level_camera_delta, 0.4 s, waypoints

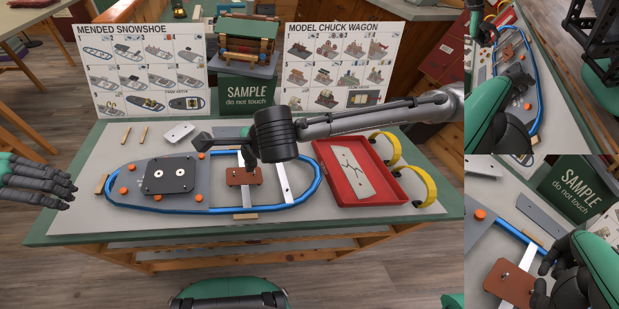R 42 366 274, 2 100 0, -6 1 100, 0, tips 18 35 106, 19 53 108, 6 44 74, -10 40 66, -22 39 60. L -374 320 133, 0 100 0, -100 0 -7, 96, tips 15 28 113, 21 -122 114, 4 -123 115, -13 -123 111, -29 -118 91. Base. Head -3 43. Camera 1277, 1 78 63, 100 -1 0

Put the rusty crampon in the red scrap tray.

R492506496500499501512t500491500i498515500m500500500r500501500l500500500 L500500500i500500499m500500500r500499500l500499499 B500500500
